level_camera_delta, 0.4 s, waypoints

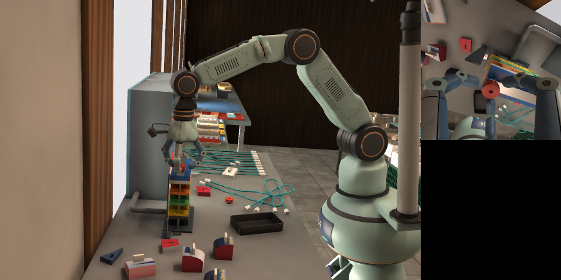R -62 381 1124, 1 100 -1, 12 1 99, 44, tips 0 -30 132, 26 15 132, -26 15 133. Base. Camera 577, 2 25 97, 100 -7 0

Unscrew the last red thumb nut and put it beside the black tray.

R500500500500585499482t500510500i490494500m511494499 B499499500
